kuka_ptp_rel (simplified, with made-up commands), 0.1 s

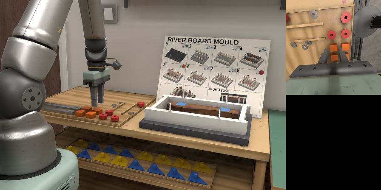R joints 14 26 26 117 -17 41 -66, 481 59 57, 0 0 -100, -100 2 0, 34. Torso joints 472. Base. Camera -430 -472 375, 90 35 -27, 36 -93 2

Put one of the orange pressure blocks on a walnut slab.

PTP_REL {A1 0.01, A2 0.08, A3 -0.01, A4 -0.04, A5 -0.03, A6 -0.02, A7 0.00}
